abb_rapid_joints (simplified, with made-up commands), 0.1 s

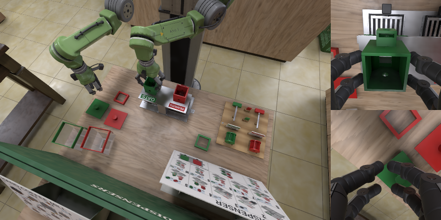R joints 12 -10 44 66 44 -124 -14, 474 -280 912, 0 1 -100, 71 71 1, 3, tips 18 -10 147, 18 10 147, -18 15 147, -18 -15 147. L joints -35 -26 63 66 47 -130 -9, 380 -9 952, 0 0 -100, 0 100 0, 57, tips 18 36 146, 18 -37 146, -18 -37 146, -18 36 146. Torso joints 845. Base. Camera 743 217 1575, -37 -17 -91, -34 94 -4
T_ROB_R: MoveAbsJ [12.1,-10.2,43.9,66.4,43.9,-124.4,-13.6], v10, fine, tool0;
T_ROB_R: g_MoveTo 3.3;
T_ROB_R: Set_thumb [18.4,-9.7,146.6];
T_ROB_R: Set_index [18.4,9.6,146.9];
T_ROB_R: Set_middle [-18.4,14.8,146.6];
T_ROB_R: Set_ring [-18.4,-14.7,146.6];
T_ROB_L: MoveAbsJ [-34.8,-25.7,62.9,66.3,46.6,-129.8,-8.7], v10, fine, tool0;
T_ROB_L: g_MoveTo 56.6;
T_ROB_L: Set_thumb [18.5,35.9,146.0];
T_ROB_L: Set_index [18.4,-36.7,146.1];
T_ROB_L: Set_middle [-18.4,-36.9,146.4];
T_ROB_L: Set_ring [-18.4,35.8,146.0];
Set_torso [845.1];
Set_base [0.0,0.0,0.0];

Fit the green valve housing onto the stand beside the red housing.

T_ROB_R: MoveAbsJ [12.1,-10.3,44.0,66.5,44.0,-124.5,-13.6], v10, fine, tool0;
T_ROB_R: g_MoveTo 3.9;
T_ROB_R: Set_middle [-18.4,15.4,146.1];
T_ROB_R: Set_ring [-18.4,-15.4,146.1];
T_ROB_L: MoveAbsJ [-34.8,-25.8,62.9,66.4,46.6,-129.7,-8.7], v10, fine, tool0;
T_ROB_L: g_MoveTo 67.0;
T_ROB_L: Set_thumb [18.5,43.9,146.0];
T_ROB_L: Set_index [18.4,-44.7,146.1];
T_ROB_L: Set_middle [-18.4,-44.9,146.4];
T_ROB_L: Set_ring [-18.4,44.8,146.0];
Set_base [-0.1,0.0,0.0];
